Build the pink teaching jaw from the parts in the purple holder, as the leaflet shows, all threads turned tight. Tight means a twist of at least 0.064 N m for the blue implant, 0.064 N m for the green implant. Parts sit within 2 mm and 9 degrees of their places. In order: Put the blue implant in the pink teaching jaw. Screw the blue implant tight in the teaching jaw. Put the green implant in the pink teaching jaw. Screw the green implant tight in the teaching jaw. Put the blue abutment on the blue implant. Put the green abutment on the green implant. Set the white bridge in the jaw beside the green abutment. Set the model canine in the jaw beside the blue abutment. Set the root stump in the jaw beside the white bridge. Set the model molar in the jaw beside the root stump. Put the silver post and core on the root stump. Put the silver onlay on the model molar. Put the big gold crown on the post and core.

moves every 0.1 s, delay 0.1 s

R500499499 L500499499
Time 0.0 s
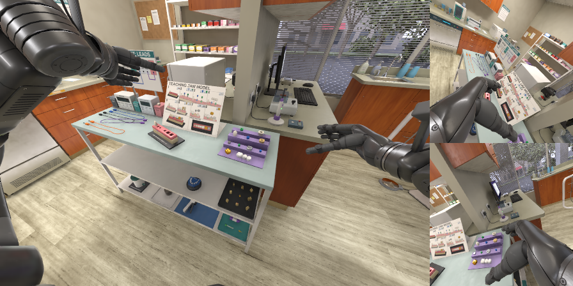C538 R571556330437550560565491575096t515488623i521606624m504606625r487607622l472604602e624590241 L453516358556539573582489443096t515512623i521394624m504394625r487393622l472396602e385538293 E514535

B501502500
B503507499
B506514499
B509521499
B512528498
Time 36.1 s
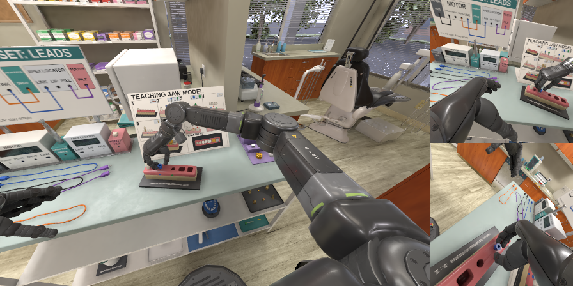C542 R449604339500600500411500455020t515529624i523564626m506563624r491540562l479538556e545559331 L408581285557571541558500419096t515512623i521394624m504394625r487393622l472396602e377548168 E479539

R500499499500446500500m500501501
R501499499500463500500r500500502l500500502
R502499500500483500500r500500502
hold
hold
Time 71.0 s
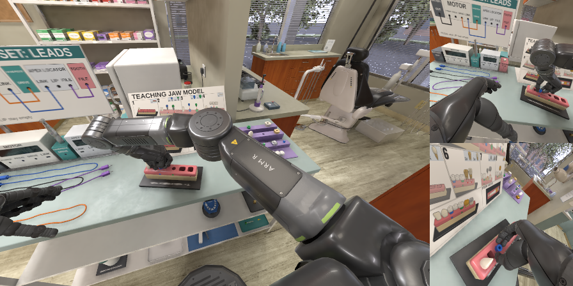C542 R449605338500600500594500535019t513530624i524564626m506565625r490540560l479540554e501547313 L408581285557571541558500419096t515512623i521394624m504394625r487393622l472396602e378548168 E479539

R501494499r500500502l500500502
R502483499t501500500r500500502e499485498
R505470501500498500500t501495500i500505500m500505501e504475500
R513460505501494501500r500500502l500500502e515465507
R522462509502490501500t500496500m500504500r500500502
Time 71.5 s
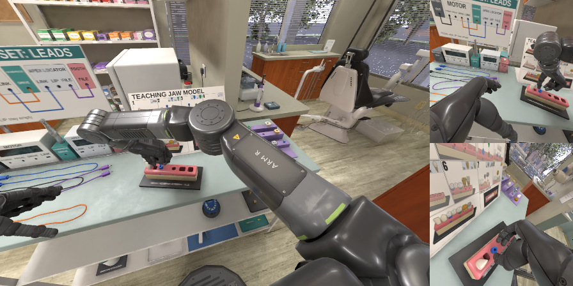C542 R450598338500600500593500537025t515527624i524567626m507567625r490540564l478540557e501542313 L408581285558571541558500419096t515512623i521394624m504394625r487393622l472396602e378548168 E479539

R532475512504485502500i500501500e543477523
R537489513506482503500r500500502l501500501e550491527
R537497513508482505500e554493524
R536499513509482507500
R535499512509483507500l500499501
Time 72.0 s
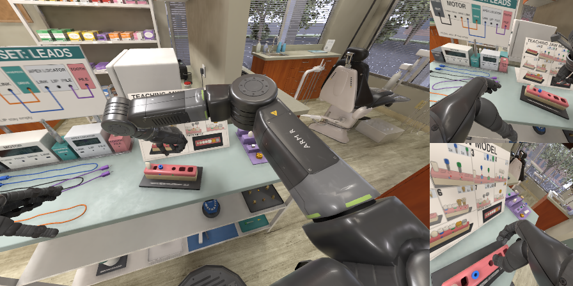C542 R464590344493599509580500559030t515525624i524569626m507569625r490540566l479540559e522532323 L408581285558571541558500419096t515512623i521394624m504394625r487393622l472396602e378548168 E479539

R535499512508482508500
R536500512508482508500
R536501513507483509500
R536500514507483509500e565500500
R536500514506482509500
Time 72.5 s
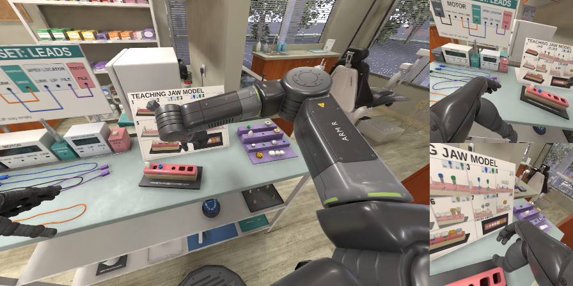C542 R480589351475595518560500580030t515525624i524569626m507569625r490540566l479539560e550530329 L408581285558571541558500419096t515512623i521394624m504394625r487393622l472396602e378548168 E479539

R537500514506482510500
R537501514505482510500
R537500514504483510500
R538500515503482509500e569517471
R539500516502481507500e564516466
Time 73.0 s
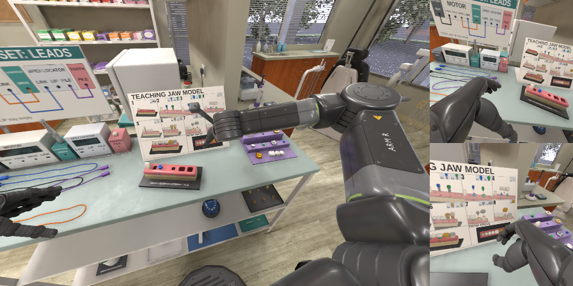C542 R496590357455588515533500594030t515525624i524569626m507569625r490540566l479539560e584535324 L408581285558571541558500419096t515512623i521394624m504394625r487393622l472396602e377548168 E479539

R540500517501480505500e557514463
R540499518500479503500e546510464
R539499519500479501500
R539499520500479499500
R537500520501480496500
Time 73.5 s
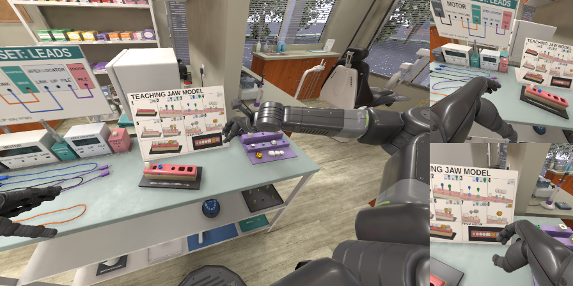C542 R515590365448585499499501600030t515525624i524569626m507569625r490540566l479539560e609541307 L408581285557571541558500419096t515512623i521394624m504394625r487393622l472396602e377548168 E479539

R534499520501480494500
R531498520502480492500
R529498521503481490500
R527499521504481489500
R525500521505482489500
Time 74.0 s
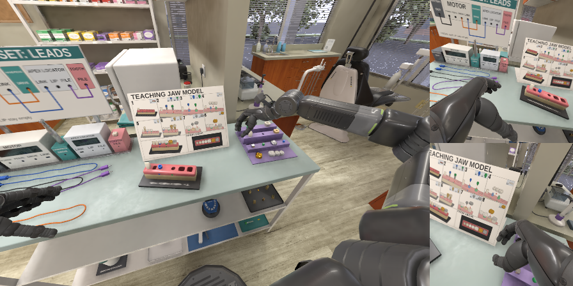C542 R531590374461591486468500595030t515525624i524569626m507569625r490540566l479539560e614543302 L408581285557571541558500419096t515512623i521394624m504394625r487393622l472396602e377548168 E479539

R524499523505482490500
R523499525506482490500
R521499528506482490500e484494515
R518500531507482489500e480495519
R513499534508483490500e476497522
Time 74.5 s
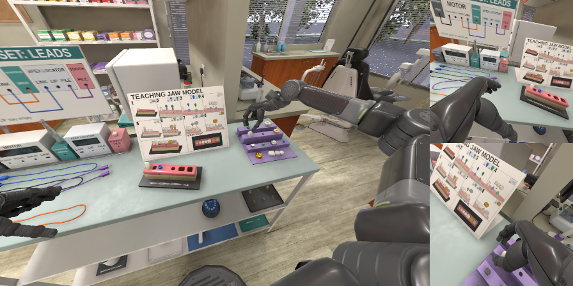C542 R543590386481597486441500581030t515525624i524569626m507569625r490540566l479539560e609543308 L408581285557571541558500419096t515512623i521394624m504394625r487393622l472396602e377548168 E479539

R509500538509483490500e471500524
R506501539510484491500
R505504537509486492500
R505508532506488494500
R504514526504490496500
